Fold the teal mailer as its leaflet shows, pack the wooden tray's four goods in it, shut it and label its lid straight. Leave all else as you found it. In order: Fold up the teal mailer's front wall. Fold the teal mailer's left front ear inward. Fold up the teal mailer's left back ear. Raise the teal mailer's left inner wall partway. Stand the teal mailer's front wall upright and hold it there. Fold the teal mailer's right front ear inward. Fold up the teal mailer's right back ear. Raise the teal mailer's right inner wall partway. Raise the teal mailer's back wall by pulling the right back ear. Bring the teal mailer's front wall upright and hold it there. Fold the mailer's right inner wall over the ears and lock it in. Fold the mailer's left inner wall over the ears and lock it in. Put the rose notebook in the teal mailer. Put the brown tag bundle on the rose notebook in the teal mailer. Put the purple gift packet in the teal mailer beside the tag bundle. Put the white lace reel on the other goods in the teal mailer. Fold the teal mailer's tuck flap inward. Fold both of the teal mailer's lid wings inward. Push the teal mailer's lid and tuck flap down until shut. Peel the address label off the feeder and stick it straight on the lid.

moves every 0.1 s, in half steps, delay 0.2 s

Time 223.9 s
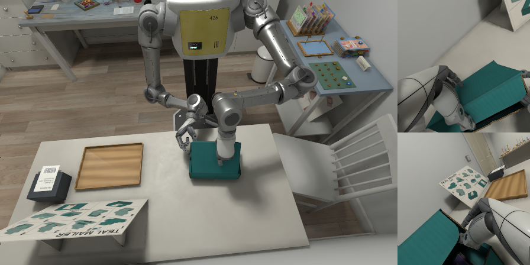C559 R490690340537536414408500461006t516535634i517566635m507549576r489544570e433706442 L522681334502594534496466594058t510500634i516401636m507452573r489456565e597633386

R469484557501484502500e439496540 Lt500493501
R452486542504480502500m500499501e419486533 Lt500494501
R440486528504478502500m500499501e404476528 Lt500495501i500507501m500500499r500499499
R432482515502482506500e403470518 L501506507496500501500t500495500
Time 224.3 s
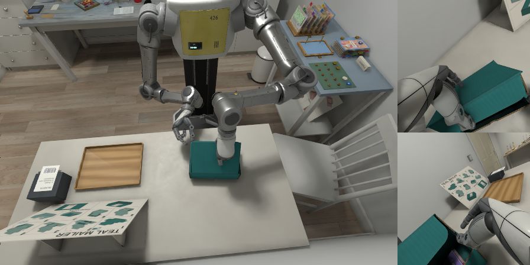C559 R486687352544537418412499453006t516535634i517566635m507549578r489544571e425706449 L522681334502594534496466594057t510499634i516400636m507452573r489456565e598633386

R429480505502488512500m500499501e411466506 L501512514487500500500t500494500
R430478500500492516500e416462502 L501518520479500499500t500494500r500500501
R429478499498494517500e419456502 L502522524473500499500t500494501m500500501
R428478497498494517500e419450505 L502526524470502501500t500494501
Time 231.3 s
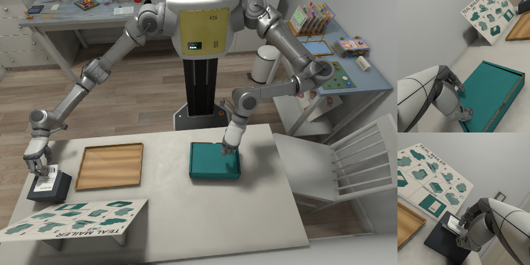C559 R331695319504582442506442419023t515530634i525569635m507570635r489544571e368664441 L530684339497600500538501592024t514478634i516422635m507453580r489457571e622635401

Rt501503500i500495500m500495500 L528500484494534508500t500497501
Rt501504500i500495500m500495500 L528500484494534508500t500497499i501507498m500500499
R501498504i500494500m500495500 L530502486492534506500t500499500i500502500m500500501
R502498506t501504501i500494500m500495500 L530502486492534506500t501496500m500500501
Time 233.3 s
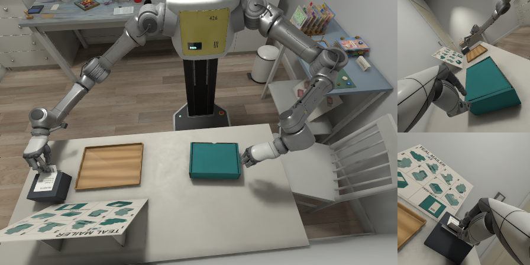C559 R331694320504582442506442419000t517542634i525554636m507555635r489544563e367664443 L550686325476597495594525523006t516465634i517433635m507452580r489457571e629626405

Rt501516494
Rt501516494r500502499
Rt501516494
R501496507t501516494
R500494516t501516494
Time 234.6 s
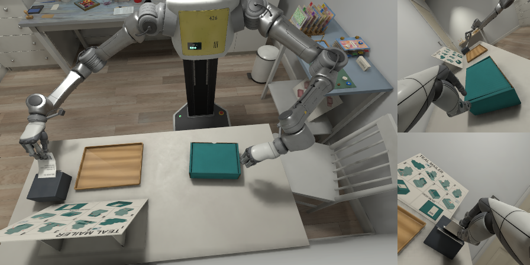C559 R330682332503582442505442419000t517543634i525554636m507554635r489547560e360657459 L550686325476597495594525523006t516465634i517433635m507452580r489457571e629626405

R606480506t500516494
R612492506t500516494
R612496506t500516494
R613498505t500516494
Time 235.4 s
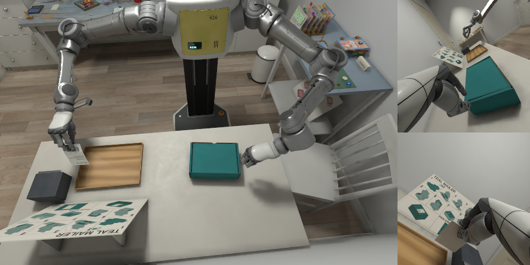C559 R370671335504581442505442419000t517543634i525554636m507554635r489547560e350625467 L550686325476597495594525523006t516465634i517433635m507452580r489457571e629626405

R609498509490502500500t500516494
R609500509490502500500t500516494i498491497
R611500509490500500500t500516494e511572460
R613500508492500499500t500516494e517582455
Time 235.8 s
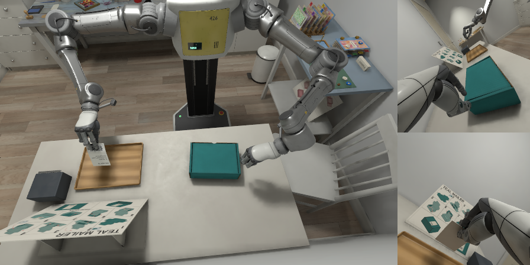C559 R394671336503577437504437423000t517543634i525554636m507554635r489547560e350615456 L550686325476597495594525523006t516465634i517433635m507452580r489457571e629626405

R614500507490500498500t500516494e525594451
R614500507489502499500t500516494e534604446
R613500508489502499500t500516494i497493497e544602440
R613500508490500500500t500516494
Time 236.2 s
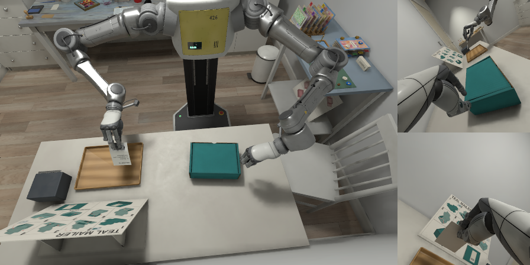C559 R418671337502573431503431427000t517542634i526553636m507554635r489547560e353632448 L550686325476597495594525523006t516465634i517433635m507452580r489457571e629626405

R613500508490500500500t500517494
R613500508492502499500t500517494e576600438
R612500506490502498500t500517494i499494498e586590437
R612500506489500499500t500518494e594582441
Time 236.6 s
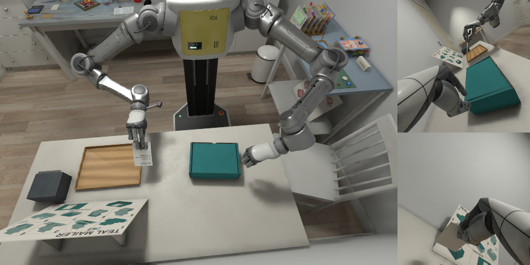C559 R442672337501567426502426433000t517541634i525552635m507554635r489547560e364654435 L550686325476597495594525523006t516465634i517433635m507452580r489457571e629626405

R613502508490502500500t500517494e599576444
R611500509490502500500t499517493e604568447
R610500508490502500500t499517493e607560453
R610500508492502499500t499517493e608550458
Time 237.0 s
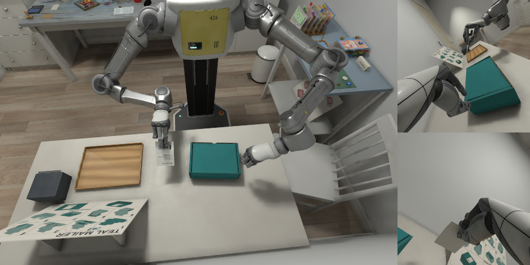C559 R466672338500562421501421438000t517542634i526553635m507554635r489547560e383672423 L550686325476597495594525523006t516465634i517433635m507452580r489457571e629626405

R612500506490500498500t499517494e609540462
R610500508489500499500t499517494e608532468
R607506507490502500500t499517494e606526472
R604512507492500499500t499517494e602520478
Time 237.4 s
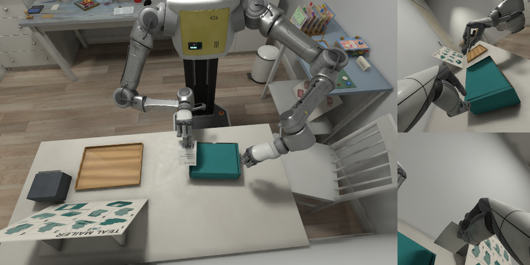C559 R490672339499556417500417444000t517542634i526553635m507554635r489547560e407684413 L550686325476597495594525523006t516465634i517433635m507452580r489457571e629626405

R578514506493500498500t499517494e575514487
R534506503t499517494
R504500502t499517494
Rt499517494
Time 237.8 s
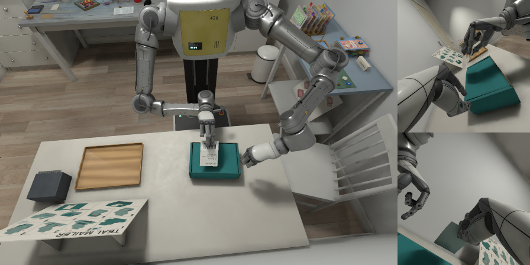C559 R512674339498550413499413450000t517542634i526553635m507554635r489547560e428689409 L551686325476597495594525523006t516465634i517433635m507452580r489457571e629626405

Rt499517494
Rt499517494
Rt499517494
R496498501t499517494
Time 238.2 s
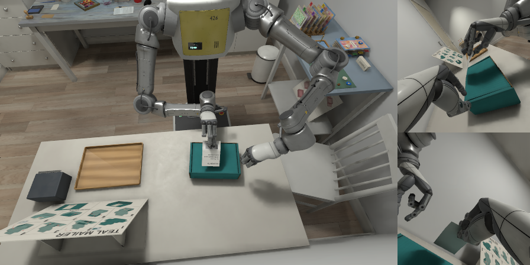C559 R512674340498550413499413450000t517542634i526553635m507554635r489547560e429689409 L550686325476597495594525523006t516465634i517433635m507452580r489457571e629626405

Rt499517494
Rt499517494
Rt499517494
Rt499517494
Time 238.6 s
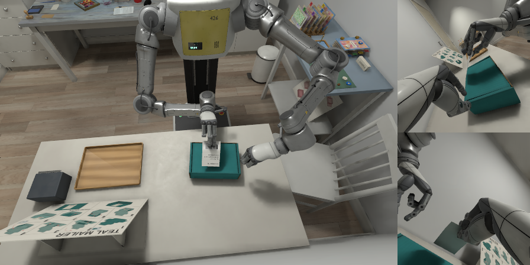C559 R512674339498550413499413450000t517542634i526553635m507554635r489547560e428689409 L551686325476597495594525523006t516465634i517433635m507452580r489457571e629626405

R498502501t499517494
R499514498500502500500t499517494
R499526496t499517494
R500526497t499517494
R500518500t499517494
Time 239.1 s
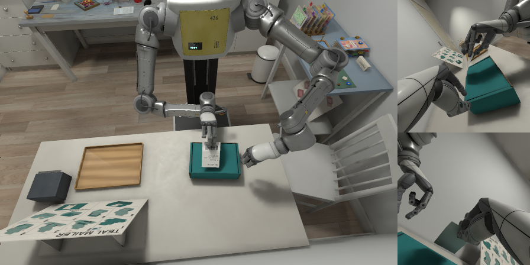C559 R512676339497550413498413450000t517542634i526553635m507554635r489547560e429689409 L551686325476597495594525523006t516465634i517433635m507452580r489457571e629626405

R498512501t499517494
R497510503t499517494
R498508507t499517494
R499510511t499517494
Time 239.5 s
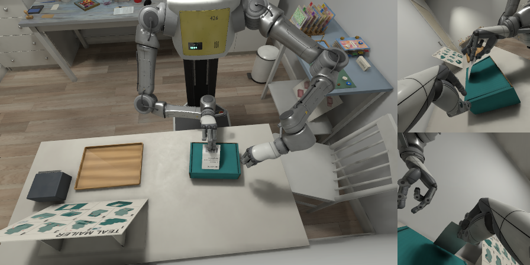C559 R512681338497550413498413450000t517542634i526553635m507554635r489547560e429690411 L551686325476597495594525523006t516465634i517433635m507452580r489457571e629626405

R497510513t499517494
R497512513t499517494 L491498502500500497500
R499516514t499517494e499502506 L454502501502500490500
R498522517t499517494e499502506 L415504500505500481500
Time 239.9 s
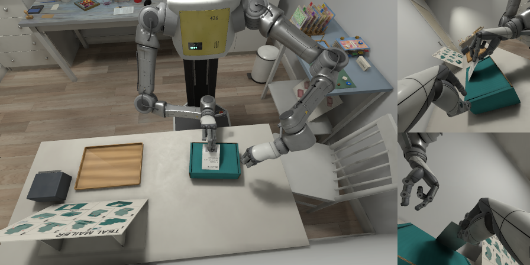C559 R512683340497550413498413450000t517542634i526553635m507554635r489547560e428691412 L551686325476597495594525523006t516465634i517433635m507452580r489457571e629626405

R497524515t499517494m499493497 L396506500505500475500
R496524514t499517494 L395506501505500475500
R499522511t499517493 L398506502505500478500
R499520508t499517494i498494498m498492496 L402510501503500482500e411484446
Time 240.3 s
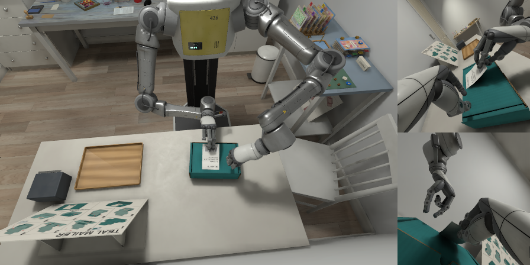C559 R512688343497550413498413450000t517542634i526553635m508554635r489547560e428692414 L534688325490599499597510524006t516465634i517433635m507452580r489457571e620622396

R499512506t499517494 L413524502501502489500
Rt498517494 L429536502
Rt498517493m500493496 L461532503
R501498502t498517493 L488518505
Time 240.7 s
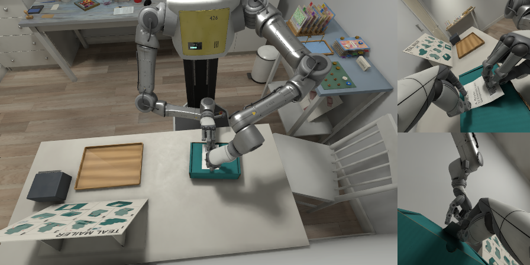C559 R512692344497550413498413450000t517542634i526553635m506554635r489547560e428693416 L515692325501600502597498523006t516465634i517433635m507452580r489457571e603619386

Rt498517493 L500506503
Rt498517494 L503506503i499499501
Rt498517494
Rt498517494 Li499498501
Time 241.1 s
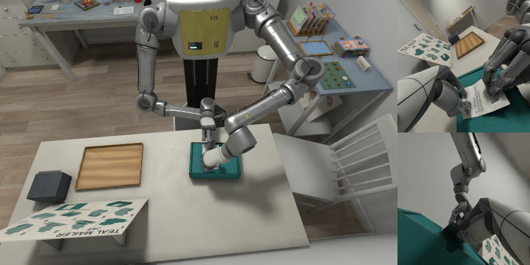C559 R512692344497550413498413450000t517542634i526553635m507554635r489547560e428693416 L511695325501600501597499523006t516465634i517435635m507452580r489457571e599622384

Rt498517493
Rt498517493 Li499497501
Rt498517494 Li499496501
Rt498517494
Rt498517494 Li499495501
Rt498517494
Rt499509497i499497499m499497498 Li499495501
Rt500500499i500501500m500499500 L501508502
Rt500499500m500501500 Li499494501
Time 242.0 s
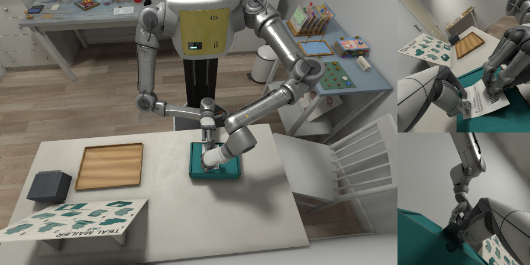C559 R512692344497550413498413450000t517542634i526553635m507554635r489547560e428693416 L511695325500600501597500523006t516465634i517435635m507452580r489457571e599622385

Ri500501500
R500498503t500501500i500503501m500502500
R499498506t500500499i501505501m500502500 L503508503i499493502m500501500
R499498508t500497499i500505499m500505500 Lt500501500i498493502
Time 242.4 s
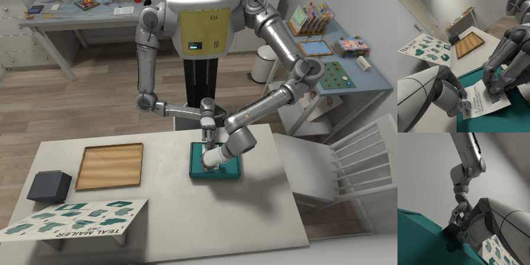C559 R512692344497550413498413450000t517539635i525552635m507554635r489547560e428693416 L511695325500600501597499523005t516465634i517435635m507452580r489457571e599622384

R499498511t499492499i501515501m500511500r500498505
R500496516t499492499i500512500 Li498492502
R501498514t499494499r500499506
R503498516r500499506
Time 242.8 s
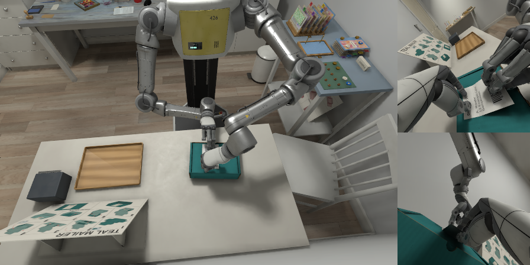C559 R512692345497550413498413450008t516535634i525558635m507560635r489546561e428694417 L511695325500600501597500523006t516466634i517434635m507453580r489457571e599622385

R500498518t500499500r500499505
R499498521r500499504
R500496526t500501500r500499502
R501494523t500502500
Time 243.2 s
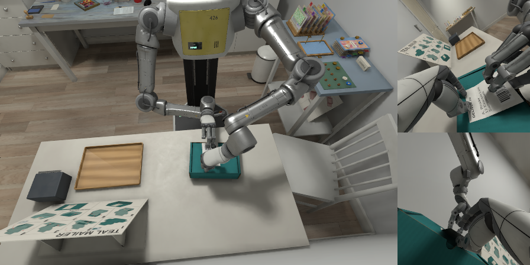C559 R512692348497549413498413451022t515528634i525567636m507566635r489544569e428695418 L511695325500600501597500523007t516466634i517434636m507453580r489457571e599622385

Rt500502500
Rt500502500
Rt500502500 Li499495500
hold
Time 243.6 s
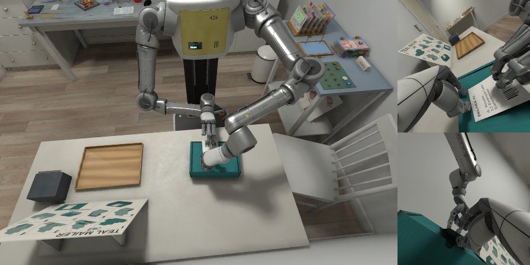C559 R512691352498550413498413450020t515530634i525567636m507566635r489543571e428696420 L511695325500600501597500523007t516466634i516432636m507453580r489457571e599622385

Rt500502501
Li499496501
hold
Lt500495499i500503500m500500499
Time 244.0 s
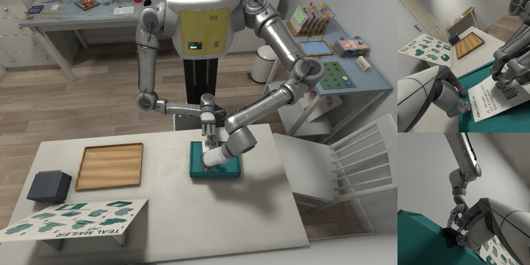C559 R512691351497550413498413450018t515532634i525567636m507566635r489543571e428696420 L511695325500600501597500523007t516466634i516432635m507453580r489457571e599622385

Lt501488497i502510497m500500497r500499497
Rt501505500i500496500m500498500 Lt501484495i502515495m500500496r500500497
Rt500502499i500494499m500495500 Lt499505501i500499501m500500499r500500499
R500498503i500493499 Lt498510503m500500502r500500503
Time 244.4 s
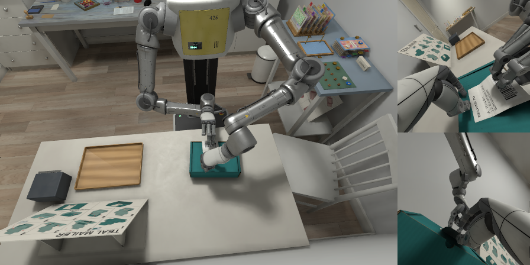C559 R512691351497550413498413450017t516533635i525567636m507566635r489543571e428696420 L511695325500600501597500523002t517461633i517434635m507453579r489457570e599622384

Ri500494500m500495500 Li498489504
Rm500495500 Lt499508502i498489503m500500502
Ri500495500m500495500 Lt499507502i498488503
Ri500499500m500499500 Lt499507502i498487503
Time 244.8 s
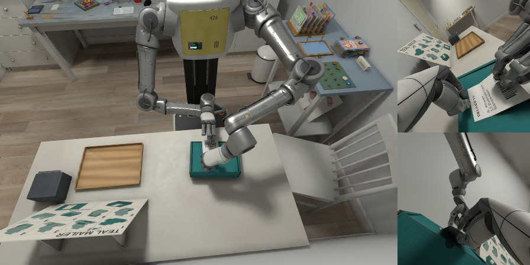C559 R512691351497550413498413450009t516535634i525559635m507561635r489543571e428696420 L511695325501600501597499523000t517461633i518439634m507453579r489456571e599622385

Rt500505499i500497499m499499499r500500499 Lt499507501i498487502
Rt501511497i499496498m499497498r500500497 Li498487502
Rt501516495i498493497m499494496r500500497 Li498488502
Rt501513495r500500497 Lt499504501i497488503
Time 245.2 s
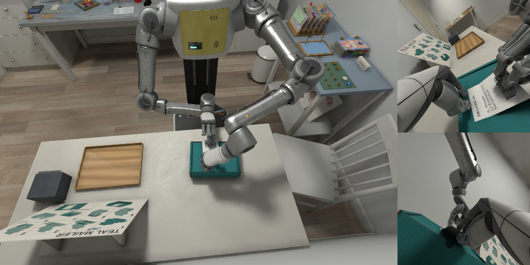C559 R512691351497550413498413450005t516535634i525556635m507558635r489543571e428696420 L511695325501600501597499523004t516465635i517436635m507453580r489456572e599622384

Rt501512496i499493497m500495498r500500497
Rt500512496r500500497
Rt500511496r500500497 Lt500501500i498487502
Rt500512496m499494497r500501497 Lt500499500
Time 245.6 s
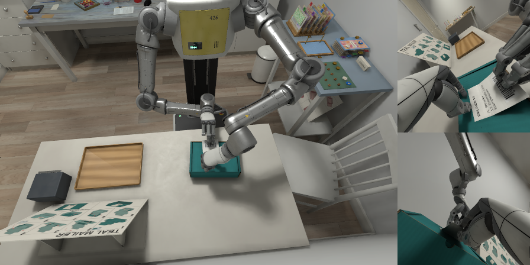C559 R512691351497550413498413450000t517541632i525554635m506555633r489543567e428696420 L511695325501600501597499523009t515469635i517435635m507453580r489456572e599622385

Rt500512496r500501497
Rt500512496r500501497 Lt500498500i497486502
Rt500512496i497493497r500501498 Lt500498499
Rt500512496 Lt500497499
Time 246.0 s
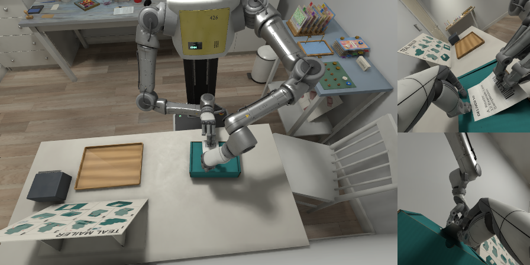C559 R512691351497550413498413450000t517541633i526553634m506555634r489544563e428696420 L512695325500600501597499523009t515469635i517434635m507453580r489456572e599622385

Rt500512496r500501499
Rt500512496r500502499 Lt500498500
R501496502t500512496 Lt500498500
R500490500t500512496e502494490
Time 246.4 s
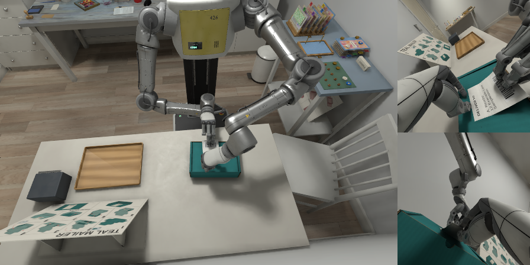C559 R512691351497550413498413450000t517542633i524553634m506555634r489546561e428696420 L512695325500600501597499523007t516467634i517434635m507453580r489456572e599622385

R500480497t500512496
R499472493t500512496i499492497 Li497486502
R498468491t500512496m500495498
R498468488t500512496i498492497 Lt500501500
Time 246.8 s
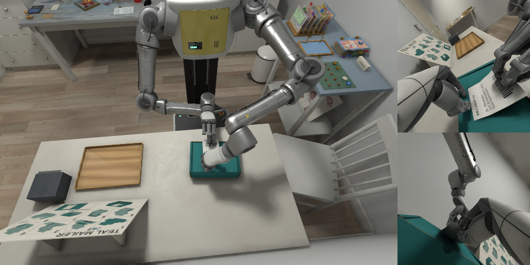C559 R513688351498550413498413450000t517542633i525554634m506554634r489547560e428695418 L512695325500600501597499523005t516465634i517434635m507453580r489456572e599622385

R498468488t500512495
R499468493t500513495m500494497
R497470497t500513495i498492497e504492483
R498472501t500513495e503492485
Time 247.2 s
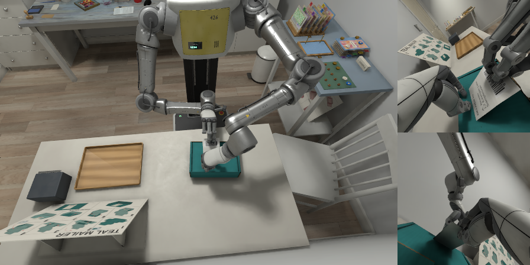C559 R513682348497550413498413450000t517541633i525553635m506554634r489547560e429693416 L512695325500600501597499523006t516466634i517434635m507453580r489456572e599622385

R497474503t500513496
R497474505t500513496 Li497486502
R498480504t500513496
R500488503t500513495
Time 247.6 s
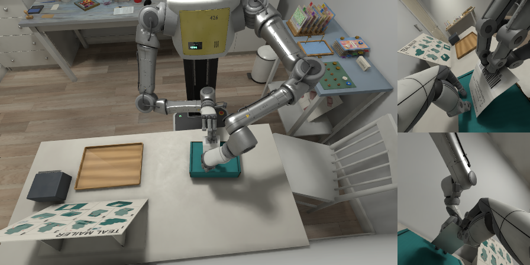C559 R512676348497550413498413450000t517541633i525553635m507554634r489547560e429692414 L512695325500600501597499523006t516466634i517434635m507453580r489456572e599622385

Rt500513495
Rt500513495
Rt500513495
Rt500513495 L498508501
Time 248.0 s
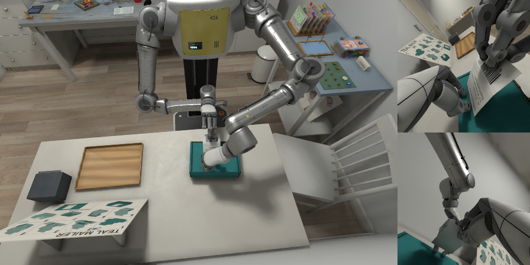C559 R513674349497550413498413450000t517541633i525553635m507554634r489547560e430692413 L512695325500600501597500523006t516466634i517433635m507453580r489456572e599622385

Rt500513495 L498504501502500499500i497485502
Rt500513496 L506494501503500497500
Rt500513496 L531472493i498488501
Rt500513496 L558452486498500501500i499495500
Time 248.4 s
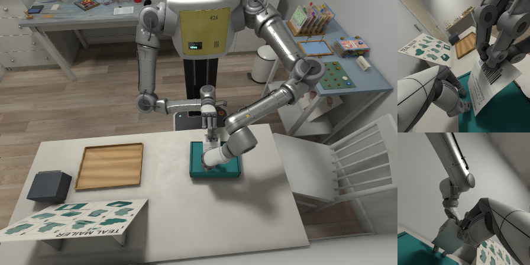C559 R513674349497550413498413450000t517541633i525553635m507554634r489547560e430692413 L512695325500600502597499523009t516466634i516429636m507453580r489456572e599622385

Rt500513495 L582450492495500509500i501509499e563484529
Rt500513495 L596466503496498517500i502512499e580498543
Rt500513495 L601482510495498522500i502511498e583518553
R500498497t500513495 L599494517493498524500i501506499e581532560
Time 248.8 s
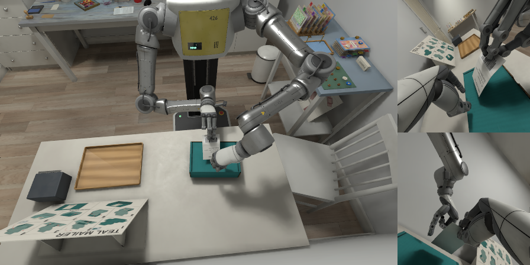C559 R512674349498550413498413450000t517541633i525553635m507554634r489547560e430692413 L525687323497600500597503523011t516466634i515425637m507453580r489456572e607618388

R497500484t499513495 L597502521493498524500e576538567
R494502471500498500500t499513495 L586506522495498522500e560534557
R494500464500496500500t499513495 L547502513e530522533
R495500468t499513495 L512500505e504514507
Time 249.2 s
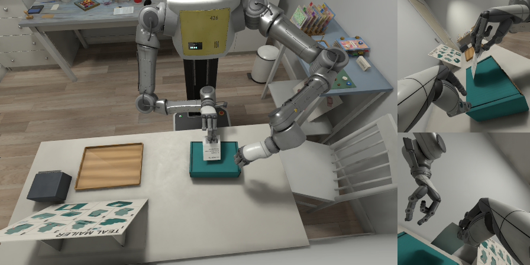C559 R513674346498550413499413450000t517541633i525553635m507554634r489547560e429692413 L546686326479598495595521524007t516466634i517433636m507453580r489456572e626623401

R493498482t499513495 Le495506497
Rt499513496
Rt499513496
Rt499513496
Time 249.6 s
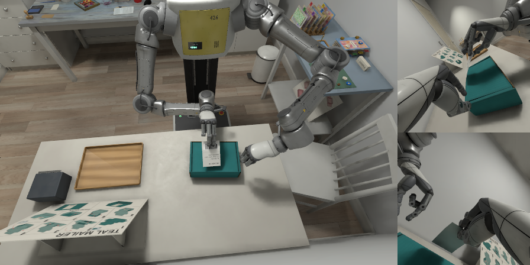C559 R512674341499550413499413450000t517541633i525553635m507554634r489547560e428689410 L550686327476597495594525524007t516466634i517433636m507453580r489456572e630626406

Rt499513495
Rt499513495
Rt499513495 L493498501
Rt499513495 L493498501
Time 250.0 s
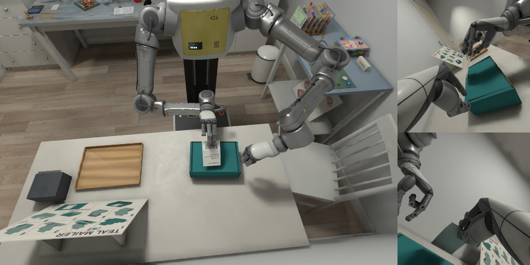C559 R512674341499550413499413450000t517541633i525553635m507554634r489547560e428689410 L550686327476597495594524524007t516466634i517433636m507453580r489456572e630626406

Rt499513495
Rt499513495
Rt499513495
Rt499513495
R500504503500504500500t499513496
R501514502500512500500t499513496
